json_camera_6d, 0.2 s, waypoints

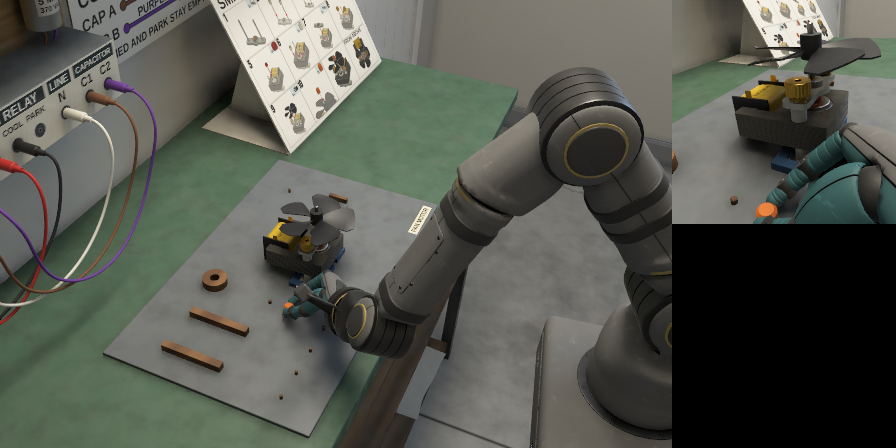R -60 113 1010, -73 36 58, 31 -59 75, 4, tips 13 27 104, 13 49 105, 6 37 59. Base. Camera 1608, 3 -77 -63
{"arm": {"position": [-0.060, 0.113, 1.010], "rotation": [-0.613, -0.723, -0.319, 0.309, -0.590, 0.746], "gripper": 0.004, "thumb": [0.013, 0.027, 0.104], "index": [0.013, 0.049, 0.105], "middle": [0.006, 0.037, 0.059]}, "base": [0.000, 0.000, 0.000]}

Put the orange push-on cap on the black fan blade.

{"arm": {"position": [-0.057, 0.107, 1.005], "rotation": [-0.613, -0.723, -0.319, 0.309, -0.590, 0.746], "gripper": 0.000, "thumb": [0.013, 0.033, 0.103], "index": [0.014, 0.042, 0.104], "middle": [0.006, 0.037, 0.058]}, "base": [0.000, 0.000, 0.000]}
